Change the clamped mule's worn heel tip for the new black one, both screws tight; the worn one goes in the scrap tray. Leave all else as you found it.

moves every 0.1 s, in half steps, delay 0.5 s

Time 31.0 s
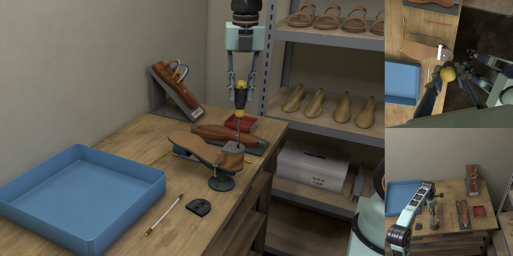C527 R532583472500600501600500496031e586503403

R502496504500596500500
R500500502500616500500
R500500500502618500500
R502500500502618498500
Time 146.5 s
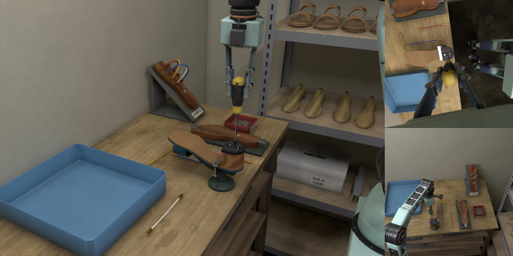C527 R531580471500600500596500471031e581503399

R500500500
hold
R500502498
R500504496
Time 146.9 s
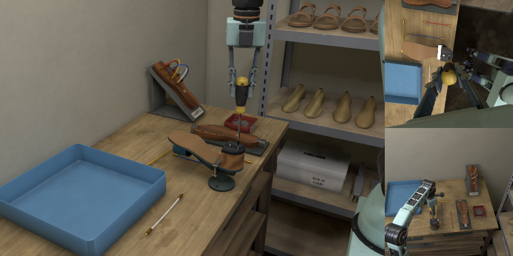C527 R532581472500600500600500492031e581503400

R500508496
R500512500500508500500
R498508500500550500500
R500506500500594500500
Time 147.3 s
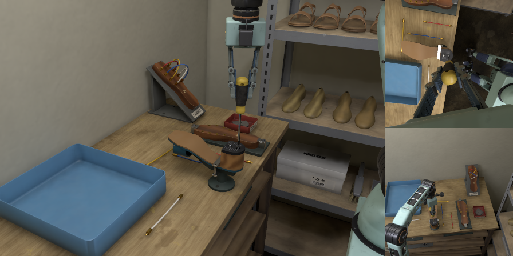C527 R532581472500600500600500493031e581503400

R498506500500616500500e484502494
R500506502500622500500
R498506502500620498500
R500504502500620500500
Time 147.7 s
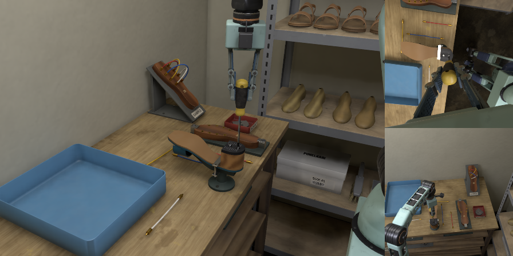C527 R532582471500600500595500468031e582503399

R500504502500620500500
R500504502500622500500
R500504502500620498500e480506492
R500504502500622500500
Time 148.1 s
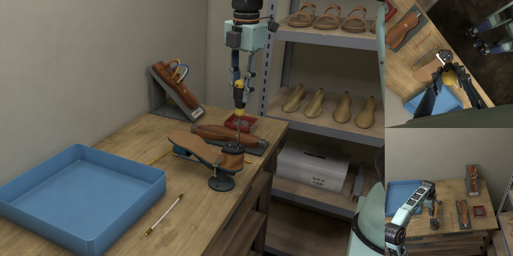C527 R532582472500600500545500411031e579503398

R502504500500622500500
R502504500500622500500
R502504500500620500500e476506487
R500504500500620498500
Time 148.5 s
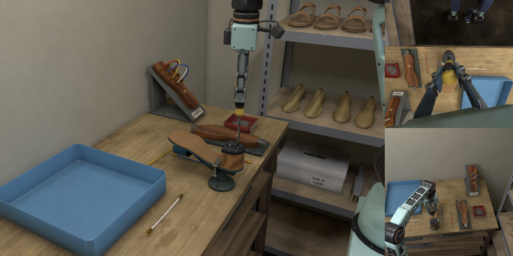C527 R532582472500600500459500409031e577504397

R500504498500620498500
R502504498500620498500e468512481
R502504498500620500500
R500504498500622498500
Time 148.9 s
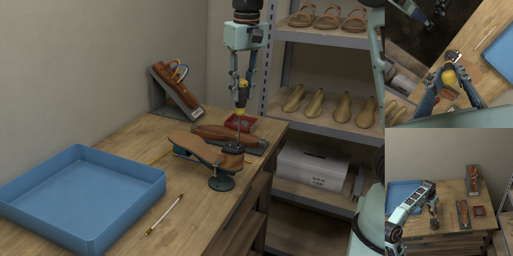C527 R533582472499600500401499487031e573505395

R500504498500622498500e444524477
R500504498500620498500
R500504498500622498500
R498504498502614498500
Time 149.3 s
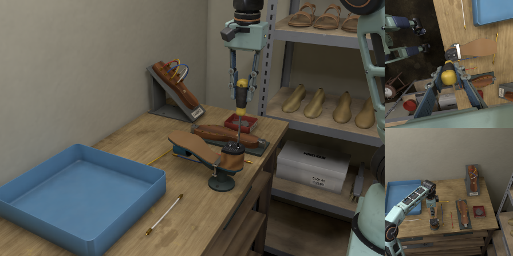C527 R533582472499600500420500561031e567507392

R498504498502572498500
R498502500500526498500
hold
hold
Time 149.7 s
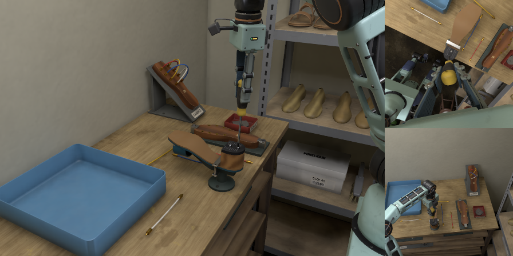C527 R533583472499600499498501600031e556512388

R500494498
R500488498502492500500
R502488500500450500500
R502494502500406500500
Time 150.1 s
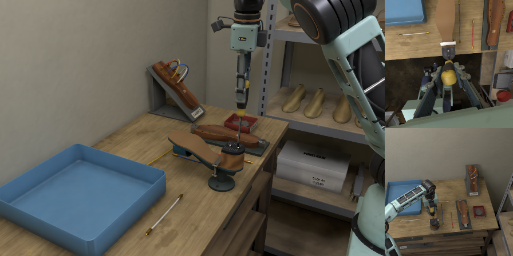C527 R533583472500600499529501596031e551515387

R502500504500384500500e552470517
R500500502500380500500
R498500502498380500500
R498500502498382500500
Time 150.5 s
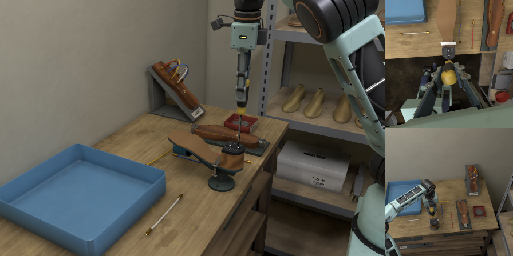C527 R533581471500600500514500599031e554514387

R500500502500382502500
R498500500500380502500e532488513
R498500500500380500500
R496500500500380498500
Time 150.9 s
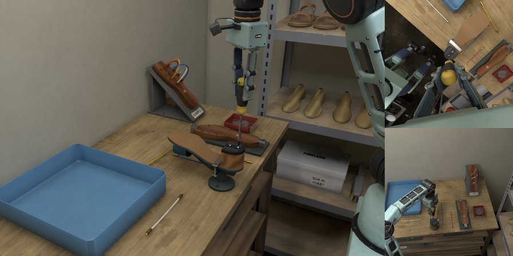C527 R533581472500600500425500566031e565508391

R498500500500380500500
R500500500498380500500
R500500498498382500500
R498500498500380500500
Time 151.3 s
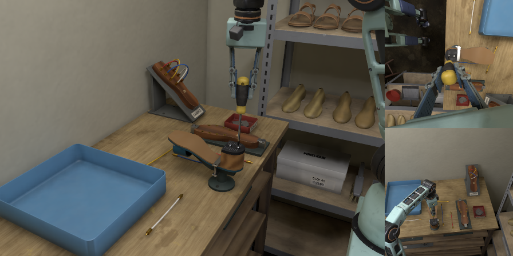C527 R532581472500600500401500483031e572505394

R498500498500380500500
R500500498500380500500e506500502
R500500498498380500500
R500500498500382500500
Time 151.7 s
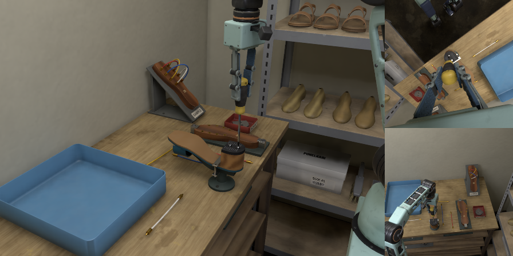C527 R532581472500600500442500418031e577504397

R500500500500382500500
R502500498500380500500
R502500498500380500500
R502500498500388500500
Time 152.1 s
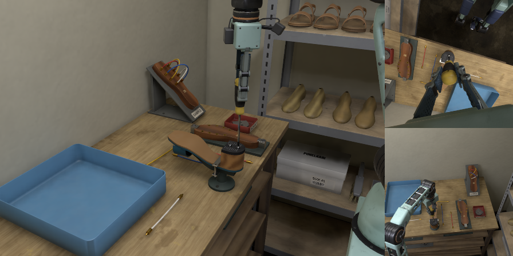C527 R532581472500600500528500404031e579504398

R500500500500432500500
R500500500500474500500
hold
hold
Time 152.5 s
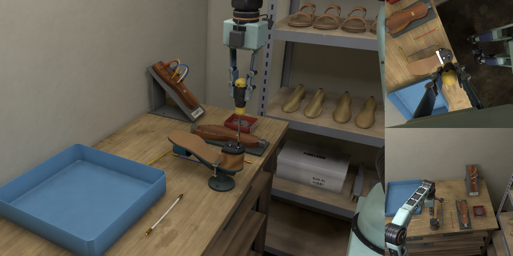C527 R532581471500600500596500472031e581503399

R498506500
R498512500500508500500
R498510500500550500500
R500506500500594500500
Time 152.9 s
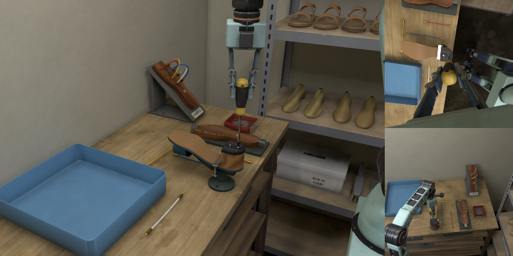C527 R533581471500600500600500493031e582503399

R500506500500616500500e486502494
R500506500500620500500
R498506500500622498500
R500506502500622500500
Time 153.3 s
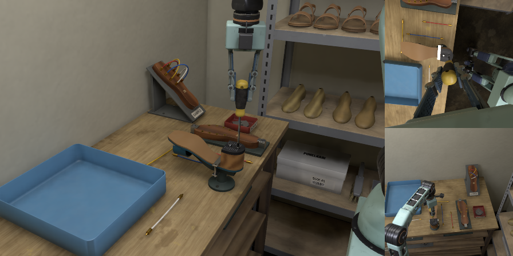C527 R532582471500600500597501477031e582503399

R502506502500620500500
R502506500500622500500
R500506500500622500500e482504492
R500506500500622500500
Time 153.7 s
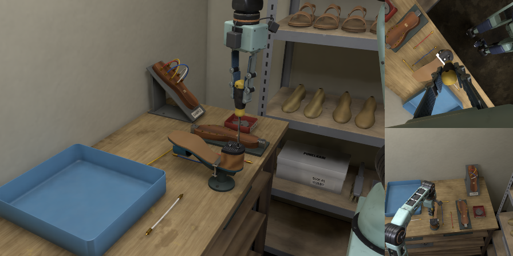C527 R532583472500600501535501406031e579503398

R500506500500622500500
R500506500498622500500
R502506498498620500500e476506489
R500506498500620500500
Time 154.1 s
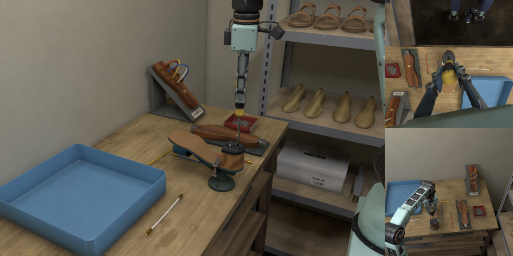C527 R532583472499600501449500414031e577504397

R500506496500622500500
R500506498500622500500e464512483
R500506498500620500500
R498506498500622500500
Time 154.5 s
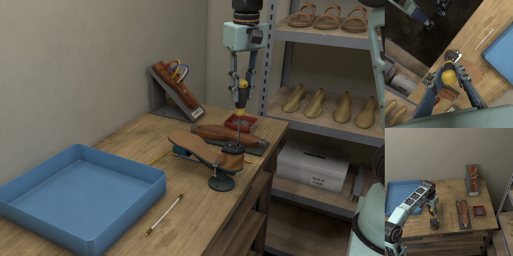C527 R533583472500600500401500486031e573505395

R500506498500622500500e448524481
R500506498500620500500
R498504498500622500500
R498500498500612498500
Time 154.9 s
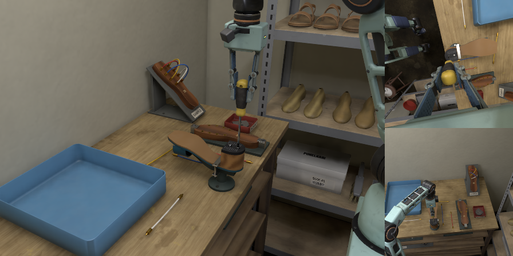C527 R533583472500600500420500561031e567507391

R498494500500572498500
R500486500500518500500
R502488500500454500500
R502496500500406500500
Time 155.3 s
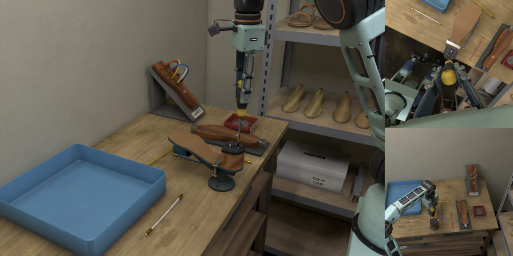C527 R533583472499600500498500600031e556512387

R502500502500386500500e552470515
R500500502500382500500
R500500502500380500500
R498500500498380500500
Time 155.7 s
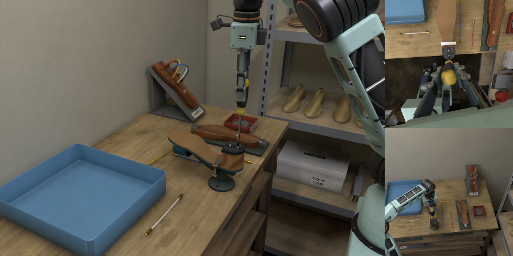C527 R533581472500600500504500600031e554513387

R498500500498380500500e536488519
R498500502500382502500
R498500500500380502500
R500498500498380500500
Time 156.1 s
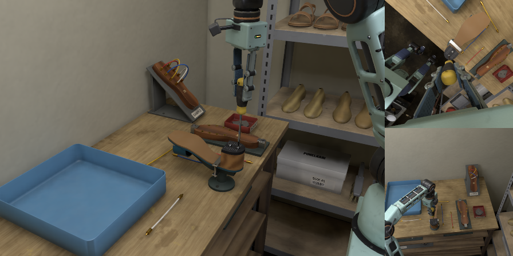C527 R533581472500600500433500575031e566507391

R498500500498382498500
R498502500500380500500e510496506
R500500498500380500500
R500500498500380500500
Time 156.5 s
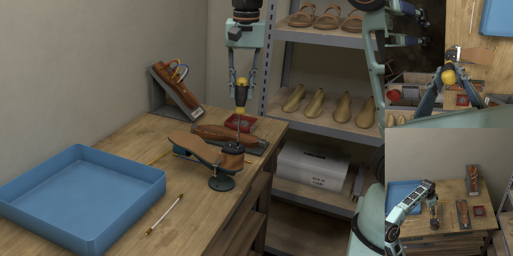C527 R532581472499600500400499494031e573505394

R498500500500380500500
R500500500498380500500
R500500498498380500500
R500500498500382500500
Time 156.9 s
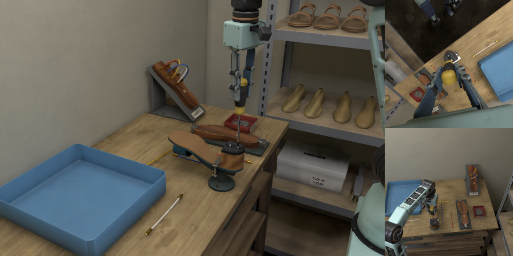C527 R532581472500600500442500418031e576504396

R500500498500382500500
R502500498500380500500
R502500500500380500500
R502500500500390500500
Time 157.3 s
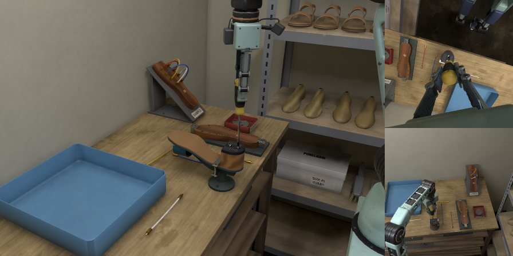C527 R532582472500600500528500404031e579503398

R500500498500430500500
R500500498500474500500
R500500500
hold
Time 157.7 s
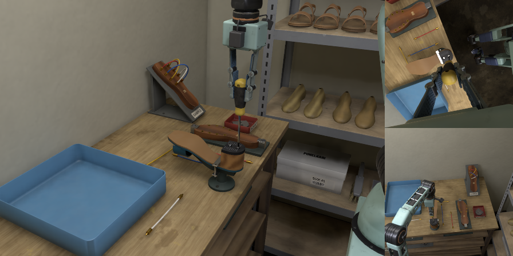C527 R532582471500600500592500462031e582503399

hold
R500506500
R500512500498508500500
R498510500498550500500e486504498
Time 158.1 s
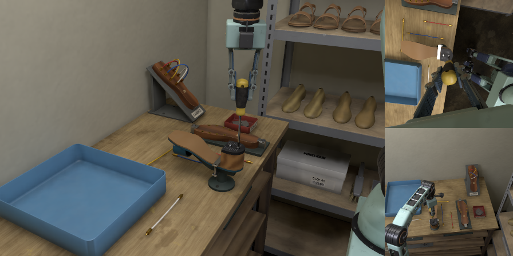C527 R532582471500600500600500493031e582503399

R500506500500594500500e484504494
R498506500500616498500
R498506500500620500500
R500506500500622500500
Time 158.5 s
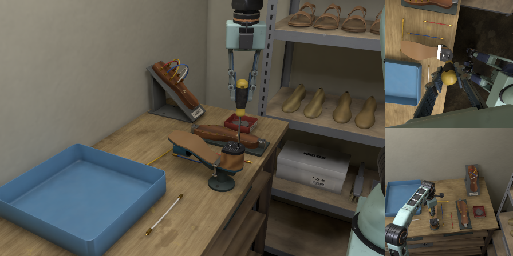C527 R532583471500600500600500491031e582503400

R500506500500620500500
R500506500500620500500
R500506500500620500500
R502506500500622500500e480504492
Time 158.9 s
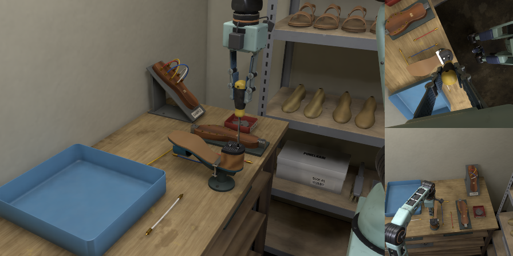C527 R532583472500600500564500423031e580503398

R502506500498622500500
R500506500498622498500
R500506498500622498500
R500506498500622500500
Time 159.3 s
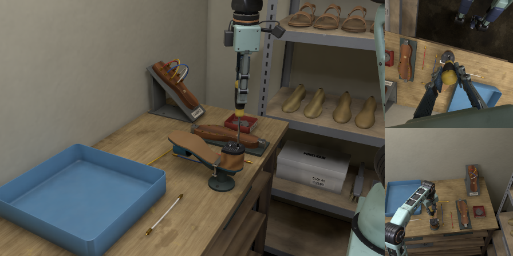C527 R532583472500600501470500405031e578504397

R500506498500622500500e474508487
R500506498500622500500
R500506498500620500500
R500506498500622500500e458516481
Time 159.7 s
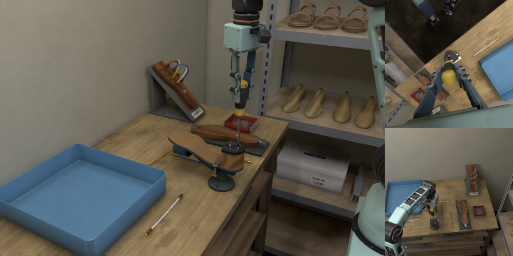C527 R532583472500600500406500465031e574505395

R500506498500622500500
R498506498500622498500
R498506498500622500500
R498504498500620500500e436534481
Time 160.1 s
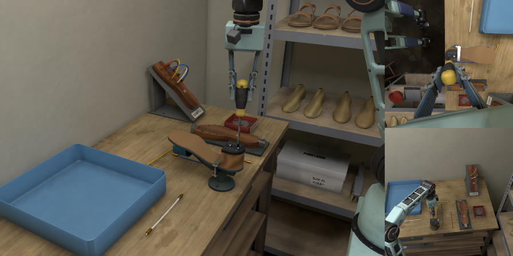C527 R533583472500600500414499551031e569506392

R498500498500612498500
R498494498500570498500
R500486498500518500500
R502488500500456500500
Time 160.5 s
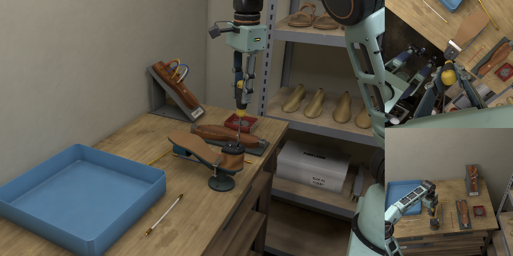C527 R533583472499600500487500599031e559511389

R502496502500406500500
R500500502500384500500
R500500502500380500500
R500500502498380500500
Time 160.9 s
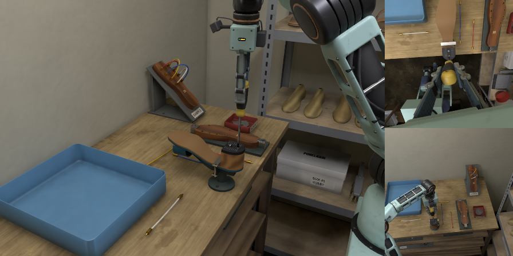C527 R532582472500600500527500596031e551515386

R498500500498380502500e540482519
R498500500498380502500
R498500500500380500500
R500500502500382500500
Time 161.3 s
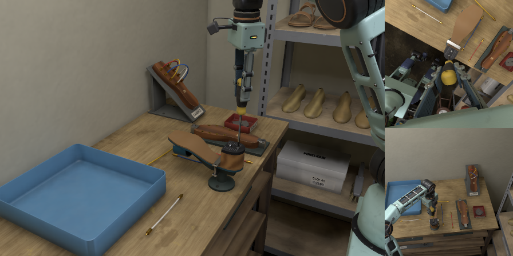C527 R533582472500600500442500581031e563509390

R500500500500382500500
R498500500498380500500
R498500498498380500500e512498508
R498500500500382500500
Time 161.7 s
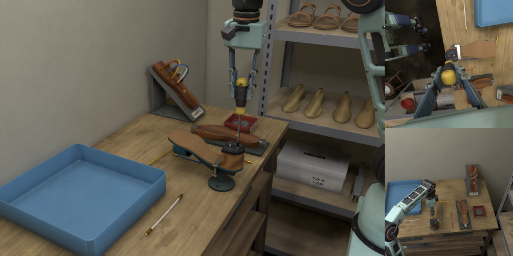C527 R532582472500600500400500505031e571505394

R500500498500380502500
R500500498498382500500
R500500500498380500500
R500500500500380500500
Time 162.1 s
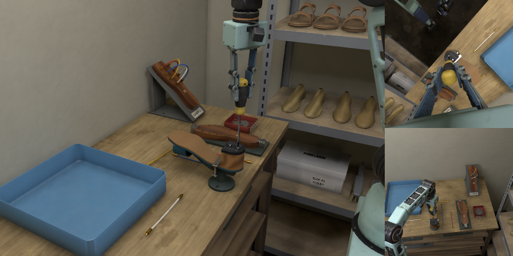C527 R532582472500600500434500425031e575504396

R502500498500382500500
R502500498500380500500
R498500498498380500500
R500500500498382500500e502500500
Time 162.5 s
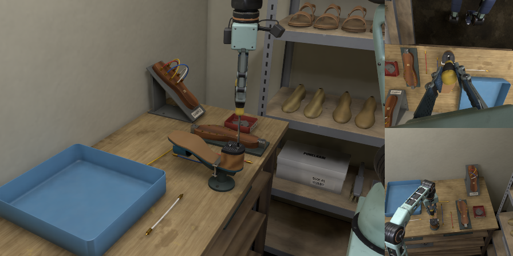C527 R532582472500600499517500401031e578504398

R502500500500388500500
R500500500500430500500
R500500500500476500500
R500500500
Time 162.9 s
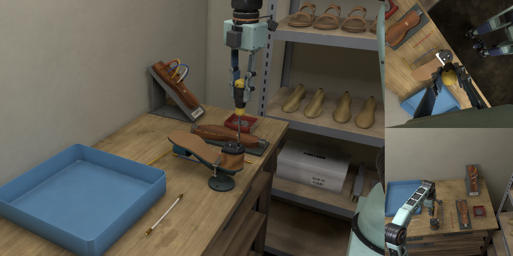C527 R532582471500600500582500442031e581503399

hold
hold
R500506500500498500500
R500512500500506500500
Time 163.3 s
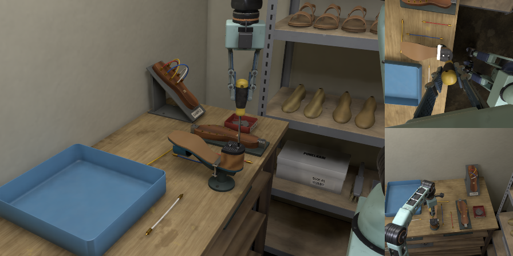C527 R532582472500600500600500492031e581503399

R500510500500550500500
R500506500500596500500
R500506500500616500500
R500506500500620500500
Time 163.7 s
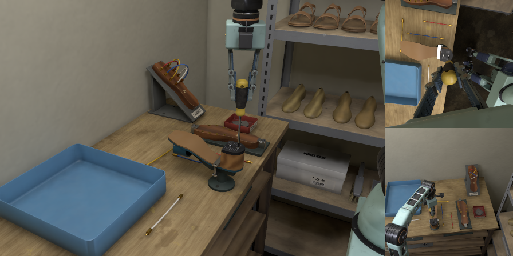C527 R532582472500600500600500493031e581503399

R500506500500622500500e484504494
R500506500500620500500
R498506500500622498500
R500506500500622500500
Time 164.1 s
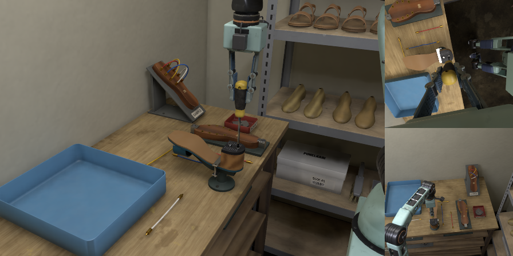C527 R532583472500600500580501439031e581503399

R500506500500620500500
R500506500500620500500
R500506500498622500500e478504490
R500506500498622500500
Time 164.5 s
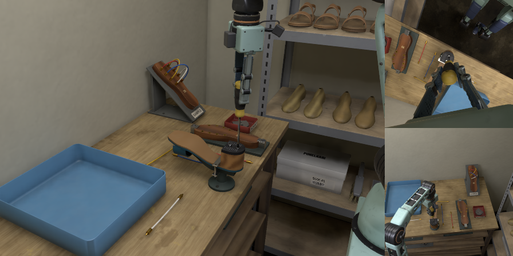C527 R532583472500600501491500400031e578504397

R500506498500622500500
R498506498500620500500
R500506498500620500500e468510485
R498506498500620500500
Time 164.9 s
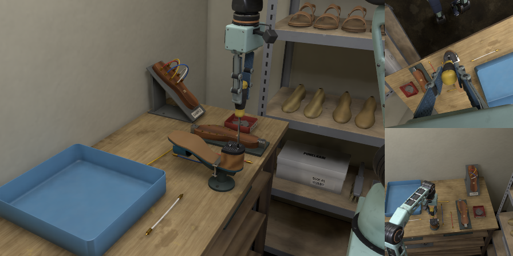C527 R533583472499600500416499446031e576504396

R498506498500622500500
R500506498500622500500e454518481
R500504500500622500500
R498504498500620498500
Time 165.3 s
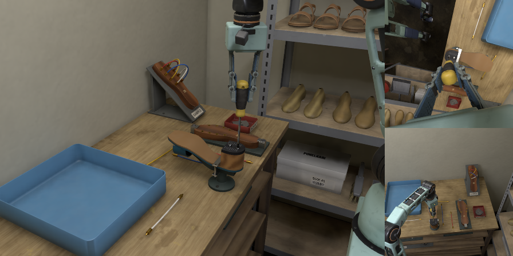C527 R533583472499600500402499520031e571505393

R498504498500620498500
R498504498500612500500
R498504498500572500500
hold
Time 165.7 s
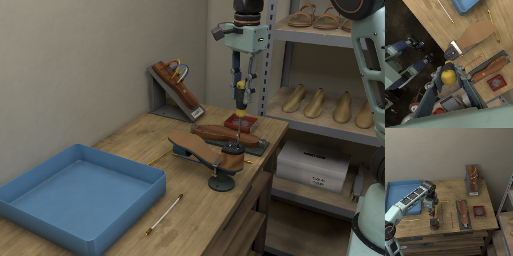C527 R533583472499600500465500594031e562509389

R498504500
hold
hold
R500496500
